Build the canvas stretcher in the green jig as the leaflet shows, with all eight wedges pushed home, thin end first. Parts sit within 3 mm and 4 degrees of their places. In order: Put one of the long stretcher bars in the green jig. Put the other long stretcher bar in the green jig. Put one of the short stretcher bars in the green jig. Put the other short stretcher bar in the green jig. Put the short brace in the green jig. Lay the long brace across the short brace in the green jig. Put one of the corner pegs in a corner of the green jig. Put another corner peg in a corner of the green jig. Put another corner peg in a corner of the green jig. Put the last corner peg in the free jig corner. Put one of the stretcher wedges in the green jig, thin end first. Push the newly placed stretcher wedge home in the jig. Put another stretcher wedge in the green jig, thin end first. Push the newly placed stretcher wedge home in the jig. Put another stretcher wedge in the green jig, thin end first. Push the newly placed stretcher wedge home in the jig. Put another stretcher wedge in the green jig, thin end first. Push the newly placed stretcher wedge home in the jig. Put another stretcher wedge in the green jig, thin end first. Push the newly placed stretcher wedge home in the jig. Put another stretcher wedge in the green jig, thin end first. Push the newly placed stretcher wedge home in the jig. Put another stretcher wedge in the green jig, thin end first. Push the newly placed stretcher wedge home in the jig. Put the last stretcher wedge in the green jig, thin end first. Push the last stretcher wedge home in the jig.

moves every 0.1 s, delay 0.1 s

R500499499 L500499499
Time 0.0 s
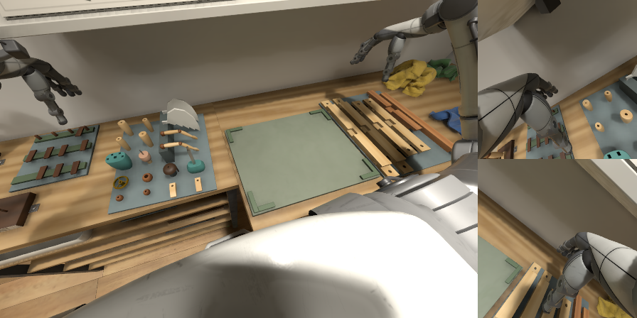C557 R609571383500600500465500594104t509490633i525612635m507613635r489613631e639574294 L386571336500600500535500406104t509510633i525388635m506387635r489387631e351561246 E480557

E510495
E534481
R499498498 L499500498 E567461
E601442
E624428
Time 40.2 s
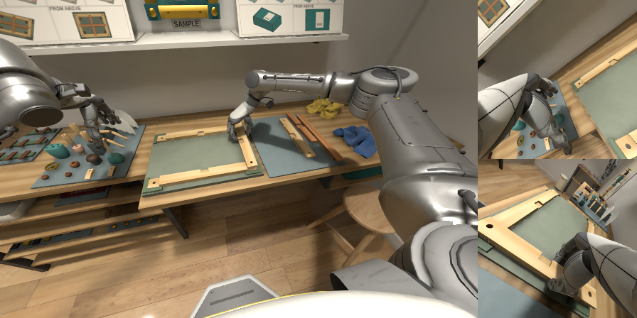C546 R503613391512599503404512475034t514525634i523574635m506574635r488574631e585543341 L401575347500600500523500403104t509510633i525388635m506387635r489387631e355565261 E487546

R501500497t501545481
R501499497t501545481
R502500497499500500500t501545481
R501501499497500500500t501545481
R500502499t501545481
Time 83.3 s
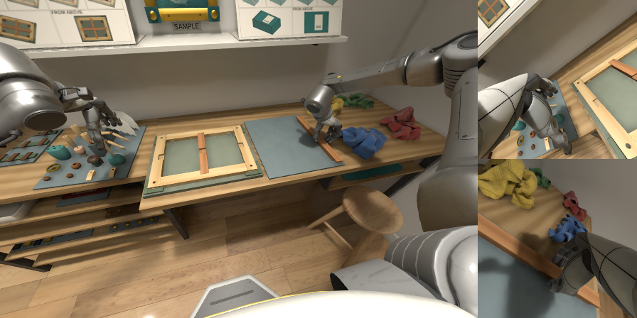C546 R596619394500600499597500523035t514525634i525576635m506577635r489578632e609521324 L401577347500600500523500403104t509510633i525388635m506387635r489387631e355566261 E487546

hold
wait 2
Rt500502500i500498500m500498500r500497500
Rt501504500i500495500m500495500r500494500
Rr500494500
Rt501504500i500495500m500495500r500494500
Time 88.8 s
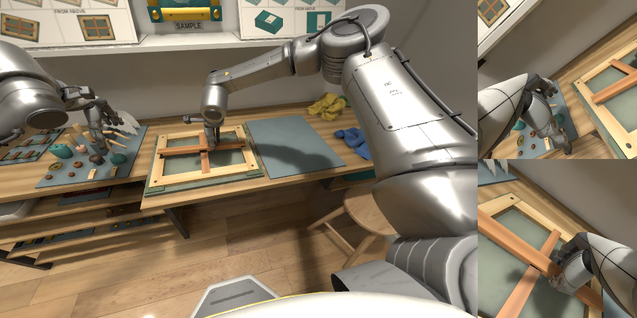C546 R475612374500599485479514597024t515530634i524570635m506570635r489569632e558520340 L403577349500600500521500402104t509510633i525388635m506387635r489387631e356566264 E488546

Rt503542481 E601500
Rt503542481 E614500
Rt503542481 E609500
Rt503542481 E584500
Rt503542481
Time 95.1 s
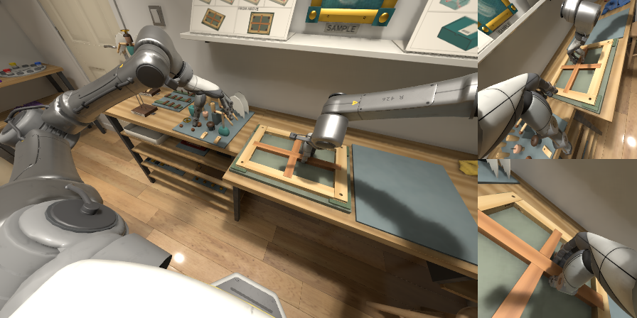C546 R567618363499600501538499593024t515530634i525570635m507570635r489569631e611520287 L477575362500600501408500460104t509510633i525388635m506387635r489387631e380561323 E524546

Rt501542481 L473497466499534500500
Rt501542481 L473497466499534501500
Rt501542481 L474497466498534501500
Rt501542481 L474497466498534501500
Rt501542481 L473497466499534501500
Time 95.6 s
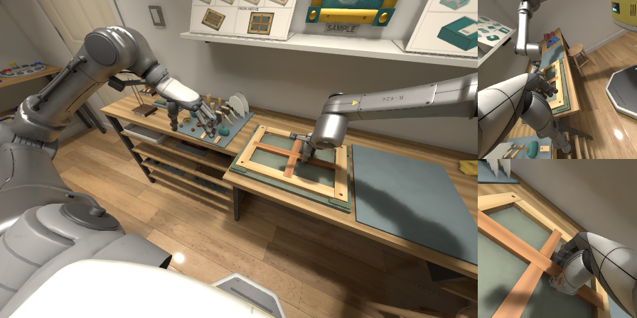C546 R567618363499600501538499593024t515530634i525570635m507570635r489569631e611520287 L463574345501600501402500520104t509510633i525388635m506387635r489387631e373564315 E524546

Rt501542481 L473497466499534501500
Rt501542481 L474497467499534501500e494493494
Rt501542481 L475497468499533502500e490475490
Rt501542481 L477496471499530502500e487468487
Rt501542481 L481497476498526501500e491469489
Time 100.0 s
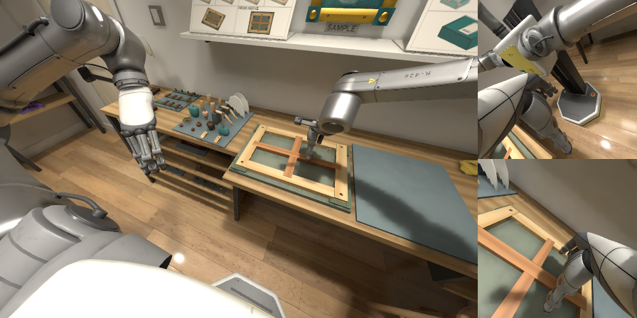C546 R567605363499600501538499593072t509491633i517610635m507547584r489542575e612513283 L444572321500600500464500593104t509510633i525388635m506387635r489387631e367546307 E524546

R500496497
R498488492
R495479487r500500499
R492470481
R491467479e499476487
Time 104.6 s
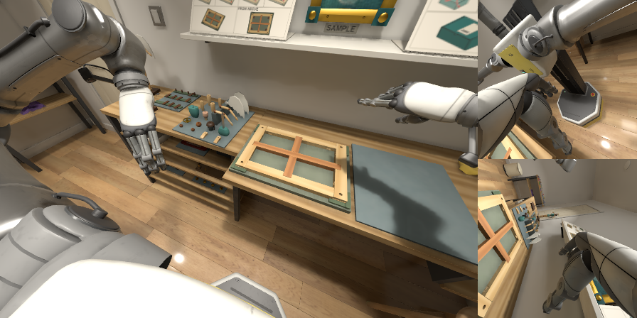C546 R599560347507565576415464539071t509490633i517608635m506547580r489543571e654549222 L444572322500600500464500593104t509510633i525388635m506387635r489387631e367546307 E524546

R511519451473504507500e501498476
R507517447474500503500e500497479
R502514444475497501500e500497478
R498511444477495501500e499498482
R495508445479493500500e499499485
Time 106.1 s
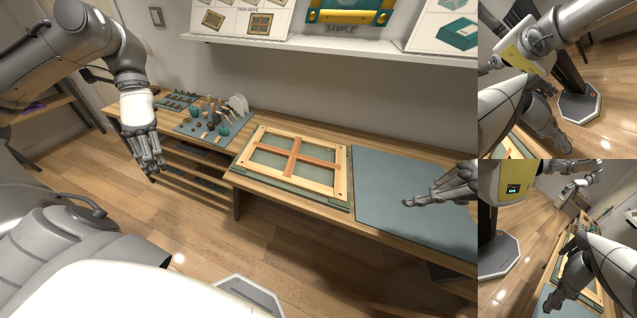C546 R598573282500600501408499540071t509490633i517608635m506547580r489543571e653545196 L444573322500600500464500593104t509510633i525388635m506387635r489387631e367547307 E524546

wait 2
R500499499
hold
R500498499500502499500t501506501i499500500
R500493499501506499500t501509501i499496500
R499489498503508499500t502511501i500493500
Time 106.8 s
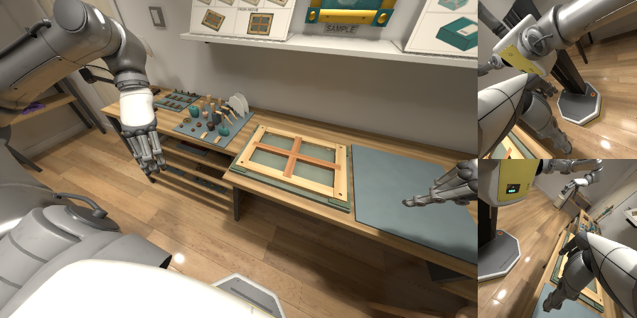C546 R598573282500600500409500542067t509494633i516608636m506547580r489543571e653545196 L444573322500600500464500593104t509510633i525388635m506387635r489387631e367547307 E524546

R499492498t501510500i500491499
R500497498501502499500t501510500i500491500
Rt502510500i500491500
R500500500500500500500t502510500i500490500
Rt502510500i500489500
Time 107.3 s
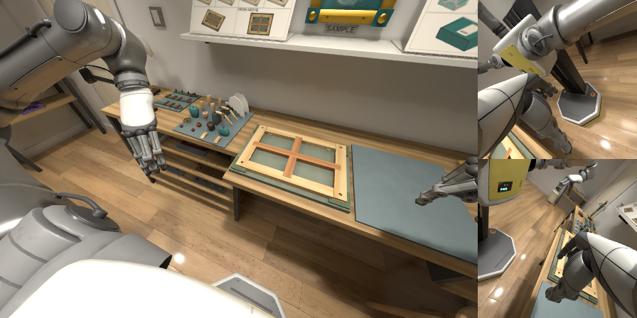C546 R598570282502600503412500548043t512510634i516593636m506547580r489543571e652541193 L444573322500600500464500593104t509510633i525388635m506387635r489387631e367547307 E524546

Rt502510500i500489500 B501502500
Rt501509500i500489500 B502507502
R499499499t501507500i500490500 B504513504
Rt501507500i500489500 B505520506
Rt501508500i500494500m500501500 B507526507
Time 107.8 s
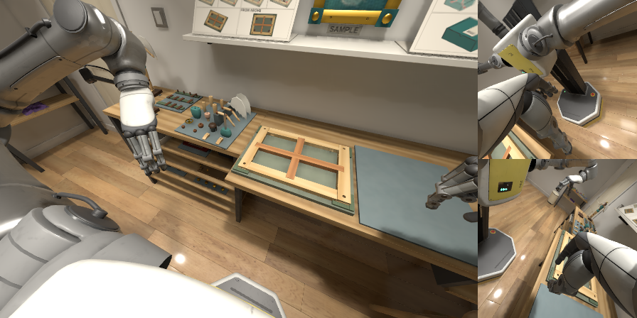C546 R598570282501600503412500548021t514524634i516576636m506546580r489543571e652541192 L444572322500600500464499593104t509510633i525388635m506387635r489387631e367547307 E524546

Rt501509500i500494500 B509533509
Rt500505499i501492498 B511538511
Rt500499500i500498500 B512544513
Rt500500501i500499500 B513548514
Rt500506499i500494499 B514553516
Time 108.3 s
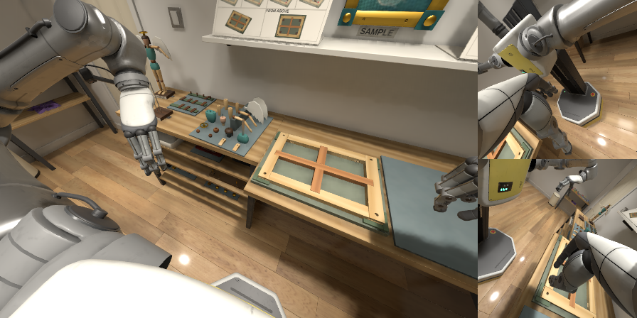C546 R598570282501600503412500548010t515531634i517567635m507547580r489543571e653541191 L444573322500600500464500593104t509510633i525388635m506387635r489387631e369547306 E524546

Rt503524492i504477491m500500497r500500497 B515558517
Rt500501500i500502500m500499500r500501500 B516562518
Ri498510503m500500501r500500501 B517565519
B518568520
B519570520
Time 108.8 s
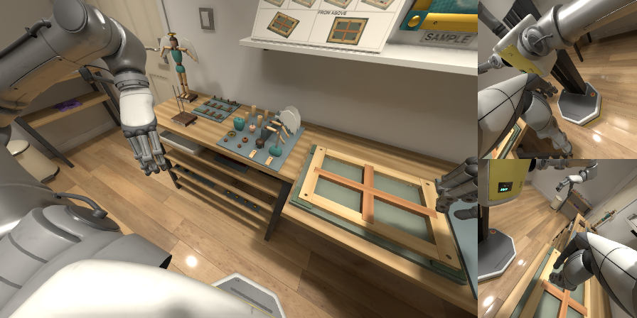C546 R598570282501600503412500548004t516536634i517565635m507547580r489543571e654541189 L444573322500600500464500593104t509510633i525388635m506387635r489387631e370547306 E524546

B519572521
B519573521
B519574521
B519574521
B519573522
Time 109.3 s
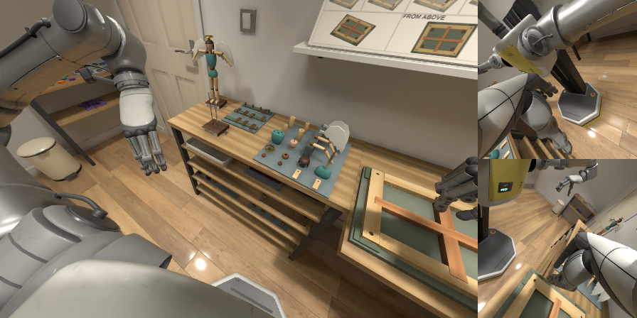C546 R598570281501600503412500548006t516534634i517566635m507547580r489543571e655541189 L444573322500600500464500593104t509510633i525388635m506387635r489387631e371547306 E524546

B519571521
B519570520
B518567519
B517564519
B516561518
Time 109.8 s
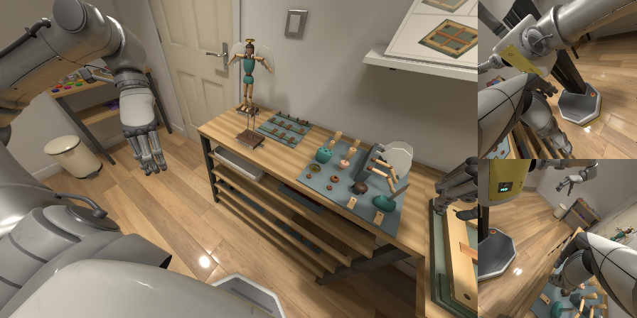C546 R598570281502600502412500548006t516534634i517566635m507547580r489543571e654541189 L444573322500600500464500593104t509510633i525388635m506387635r489387631e371547306 E524546

B515558517
B514553515
B513547514
B511542513
B510537511
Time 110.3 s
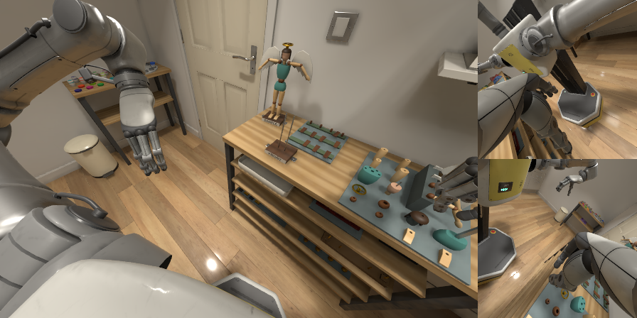C546 R598570281502600502412500548006t516534634i517566635m507547580r489543571e654541190 L444573322500600500464500593104t509510633i525388635m506387635r489387631e370547306 E524546

B509531509
B507525507
B505519505
B503512503
B502505502
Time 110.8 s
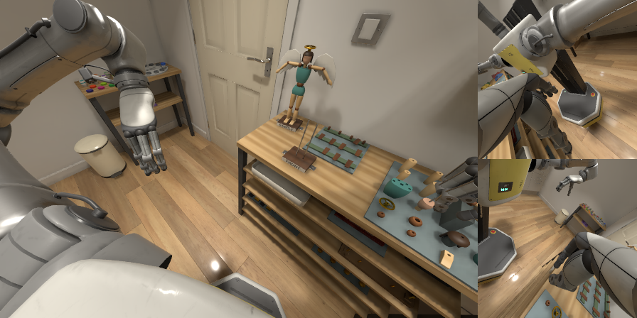C546 R598570281502600502412500548006t516534634i517566635m507547580r489543571e653541192 L444573322500600500464500593104t509510633i525388635m506387635r489387631e368547307 E524546

hold
hold
hold
hold
R500499509501502500500
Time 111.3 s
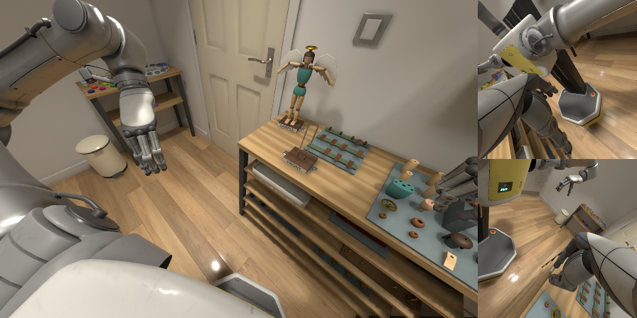C546 R598570282501600503412500548006t516534634i517566635m507547580r489543571e652541193 L444573322500600500464500593104t509510633i525388635m506387635r489387631e367547307 E524546

R502499520501504499500
R504500533502506499500
R505500543503508498500
R505500552504511497500
R505499558504512497500
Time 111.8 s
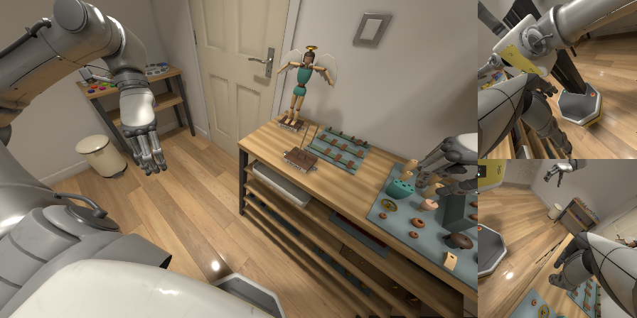C546 R600570297504600505417500556006t516534634i517566635m507547580r489543571e654548206 L444573322500600500464500593104t509510633i525388635m506387635r489387631e367547307 E524546

R506499560505513497500
R506499561505513496500
R506499562505513496500
R507500562505513496500
R509507559505513496500
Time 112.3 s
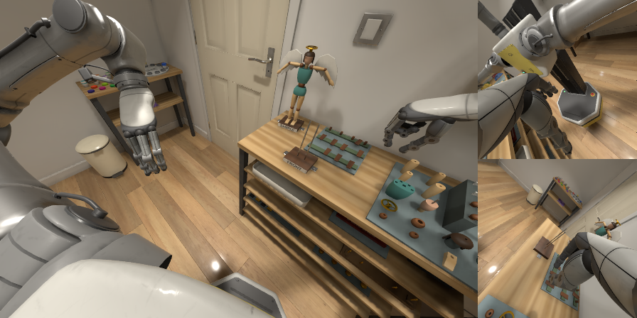C546 R603570330510599509432501574006t516534634i517566635m507547580r489543571e652554233 L444573322500600500464500593104t509510633i525388635m506387635r489387631e367546307 E524546

R512515555505513495500
R518530545504514495500
R522543534504514495500
R525551527504513495500
R526552525504512495500
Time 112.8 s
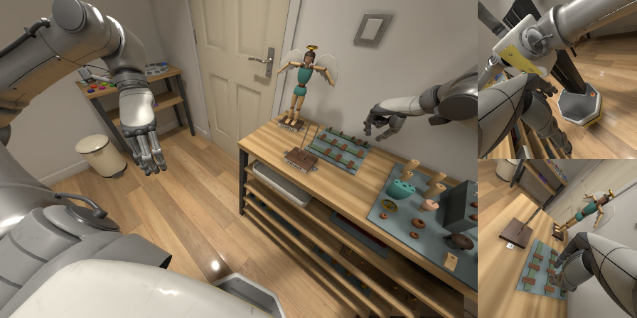C546 R612584354520597510452501588006t516534634i517566635m507547580r489543571e646562250 L444573322500600500464500593104t509510633i525388635m506387635r489387631e367546307 E524546

R529549528503513495500
R532543532503513495500
R536530537503513495500
R540519539503513495500
R539510538502512495500
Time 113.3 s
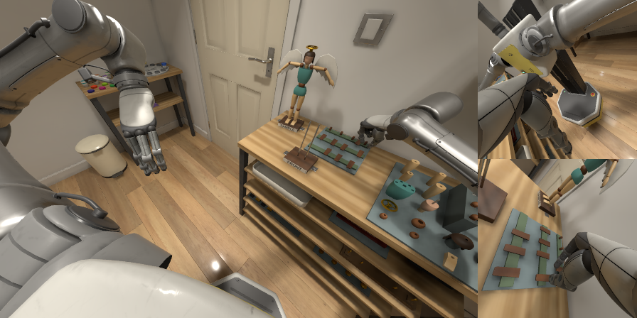C546 R628605372529595508473501596006t516534634i517566635m507547580r489543571e639574258 L444573322500600500464500593104t509510633i525388635m506387635r489387631e367547307 E524546

R536507535502510495500
R530507529502508495500
R525508522502507496500
R516510513501505498500
R509510506
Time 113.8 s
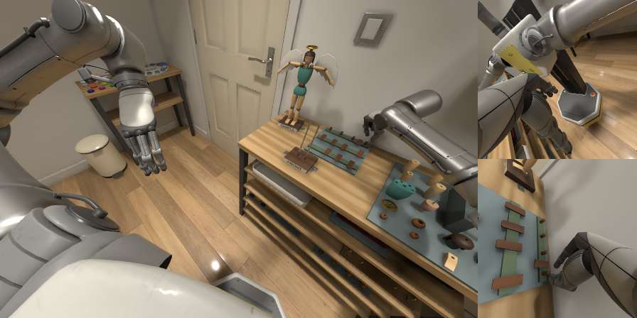C546 R644610387536593504488501599006t516534634i517566635m507547580r489543571e629573273 L444573321500600500464500593104t509510633i525388635m506387635r489387631e367546306 E524546

R504508501501501499500
hold
hold
hold
R501502498
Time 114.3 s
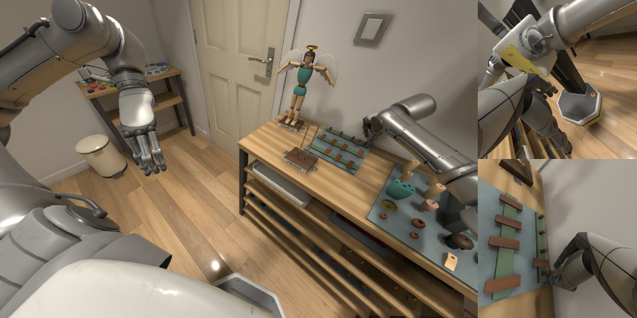C546 R645613389537593504490500599006t516534634i517566635m507547580r489543571e627574275 L444573321500600500464500593104t509510633i525388635m506387635r489387631e367546307 E524546

R501505498
R501509498
R500512498
R500511498e498503501
R500508498
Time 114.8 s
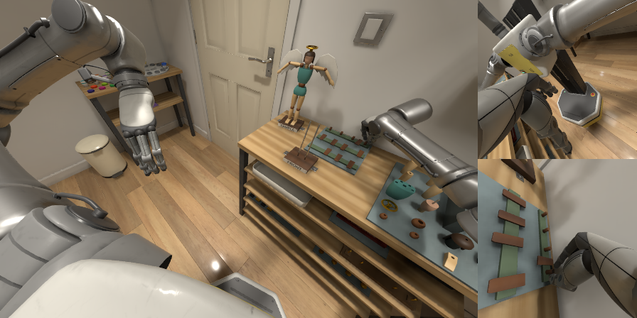C546 R645617388537593504490500599006t516534634i517566635m507547580r489543571e627576274 L444573321500600500464500593104t509510633i525388635m506387635r489387631e367546307 E524546

R500503499
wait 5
R500499498
hold
hold
hold
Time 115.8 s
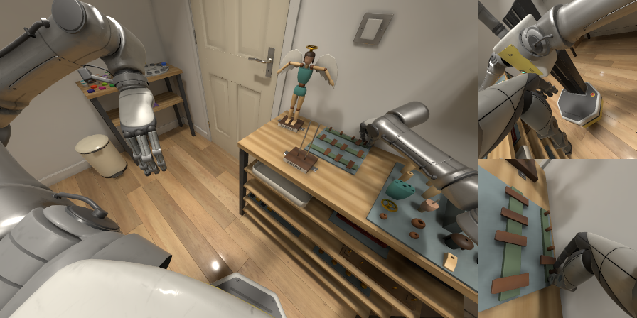C546 R645619388537593504490500599006t516534634i517566635m507547580r489543571e627577274 L444573321500600500464500593104t509510633i525388635m506387635r489387631e367547307 E524546

Rt500504500i500497500
Rt501505500i501495500
Rt501505500i501495500
Rt501504500i501495500
Rt500501500i500498500
Rt500505498i500495498m500500499r500500499
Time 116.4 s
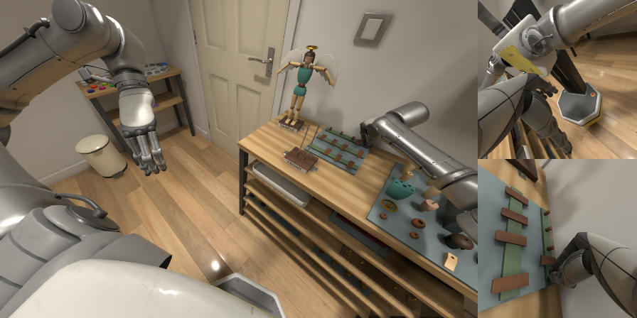C546 R645619388537593504490500599000t517539635i517562636m507547580r489543571e627577274 L444573321500600500464500593104t509510633i525388635m506387635r489387631e367547307 E524546

Rt501509496i501491496m500500496r500500497
Rt501510496i502491496
Rt501510497i502491497m500500497r500500497
Rt500510497m500500497r500500497
Rt501509497m500500497r500500497
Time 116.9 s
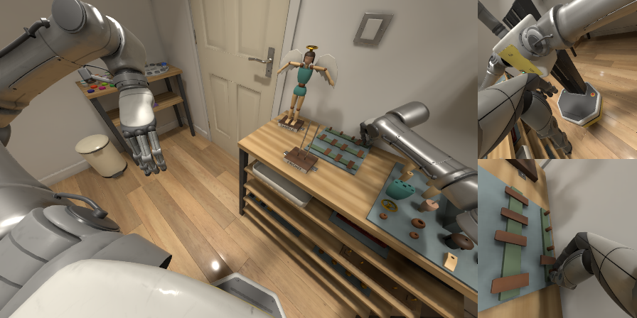C546 R645619388537593504490500599000t517540634i518561635m507548576r490543568e627577274 L444573321500600500464500593104t509510633i525388635m506387635r489387631e367547307 E524546

Rt501509498m500500497r500500497
Rt501509498m500500497r500501497
R500498498
R500496498t501509497m500500497r500501497
R500493499
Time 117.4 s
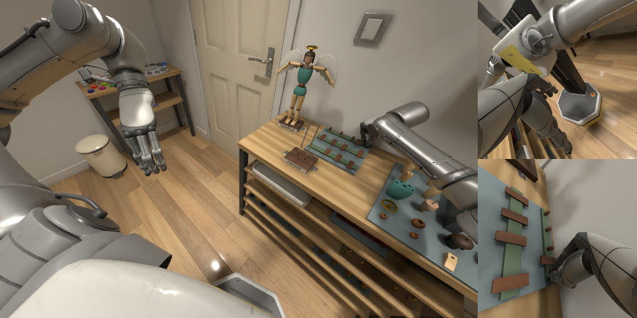C546 R645618388537593504490500599000t517540634i518561635m507548572r489544563e627577274 L444573321500600500464500593104t509510633i525388635m506387635r489387631e367547306 E524546

R500490499t501509497m500500497r500501498
R499485497
R498480495
R489479487500498500500t501509497m500501499r499501499
R477482475500497500500
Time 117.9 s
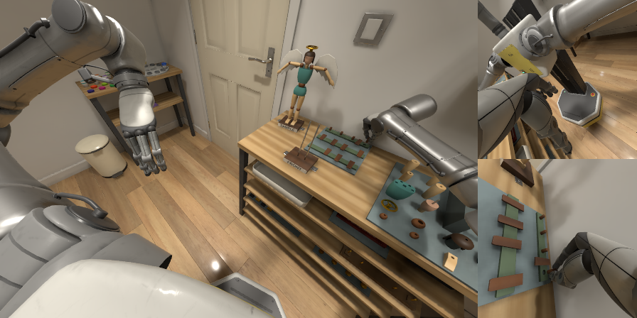C546 R644611387537593504490500599000t517540634i518561635m507548568r489545561e628574273 L444573321500600500464500593104t509510633i525388635m506387635r489387631e367547306 E524546

R466486463500496500500
R459489455500495501500e521505468
R457484454499494501500
R459474456499494501500
R463462460499494501500
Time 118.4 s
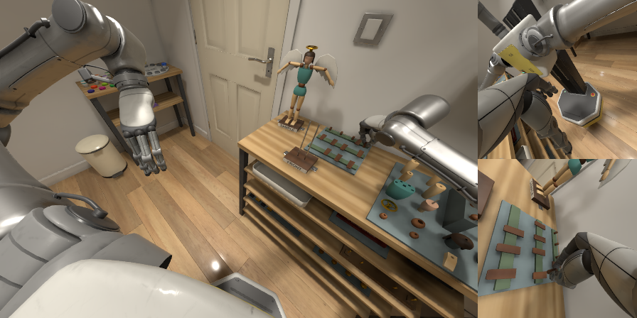C546 R625603368537592508481499598000t517540634i518561635m507549568r488546560e638575259 L444573322500600500464500593104t509510633i525388635m506387635r489387631e367547307 E524546

R468453465499495501500
R477450465499494501500
R489453460498494501500
R508465454499494501500
R530482451499494501500
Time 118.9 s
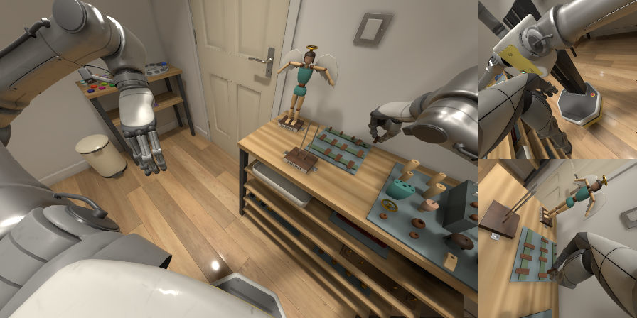C546 R614580348536593512471499596000t517540634i518561635m507549568r488546560e646565250 L444573322500600500464500593104t509510633i525388635m506387635r489387631e367547307 E524546

R544495451499494501500
R549499451499494501500
R549499452499494501500
R549499452499494501500
R548499452500495501500e498469435
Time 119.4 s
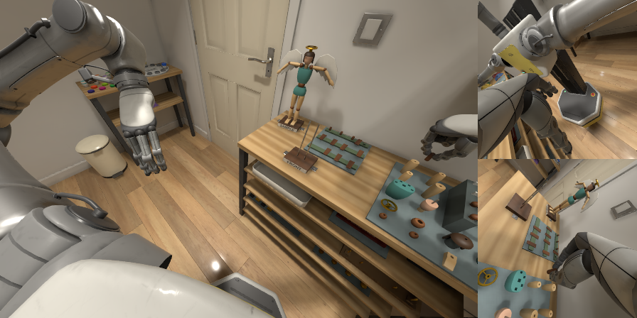C546 R636578324533593515460499592000t517540634i518561635m507549568r488546560e654557217 L444573322500600500464500593104t509510633i525388635m506387635r489387631e367547307 E524546

R548499452500495500500
R548499452500495500500
R548500452499495500500
R548500452499495500500
R547499452499494500500
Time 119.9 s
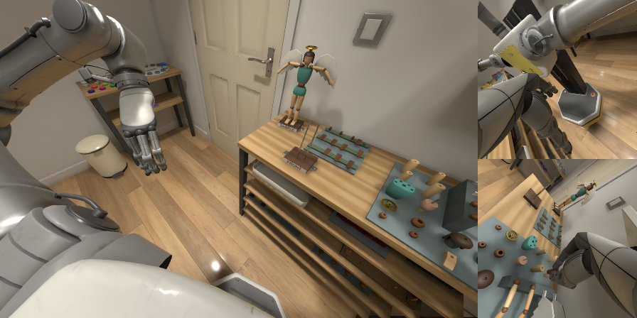C546 R661578300531593518451499587000t517540634i518561635m507549568r488546560e649537185 L444572322500600500464500593104t509510633i525388635m506387635r489387631e367547307 E524546

R547499453499494501500
R546498453500494501500
R546499452500495500500
R547499451499495500500
R547501451499494501500
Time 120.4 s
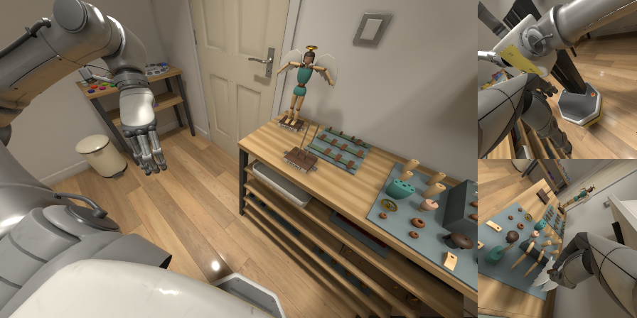C546 R687577276529593522443498582000t517540634i518561635m507549568r488546560e639514177 L444573322500600500464500593104t509510633i525388635m506387635r489387631e367547307 E524546

R547503452499493501500
R541514458499493501500
R531534469498493501500
R520549483498493500500
R510555495498494500500
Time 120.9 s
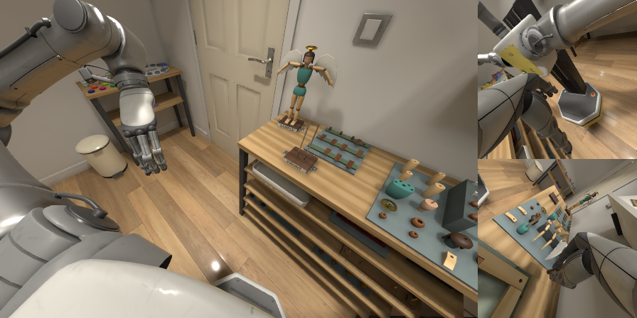C546 R708585256526593525434498575000t517540634i518561635m507549568r488546560e643524178 L444572322500600500464500593104t509510633i525388635m506387635r489387631e367547308 E524546

R503551502499495500500
R500543503499496500500
R499533502499497500500
R499524501
R499514501500499500500
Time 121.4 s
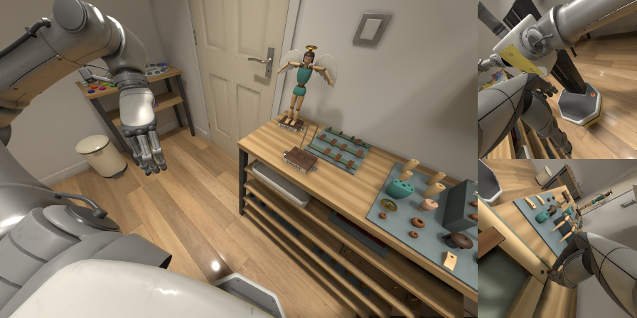C546 R710608256523594526429498570000t517540634i518561635m507549568r488546560e649541182 L444572322500600500464500593104t509510633i525388635m506387635r489387631e367547307 E524546

hold
hold
R498498499
hold
E493500
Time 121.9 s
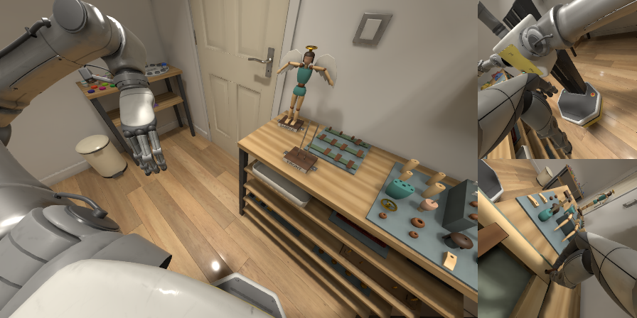C546 R710611257523594526428498570000t517540634i518561635m507549568r488546560e649544182 L444572322500600500464500593104t509510633i525388635m506387635r489387631e367547307 E524546

E472500
E441500
E406500
E377500
E358500
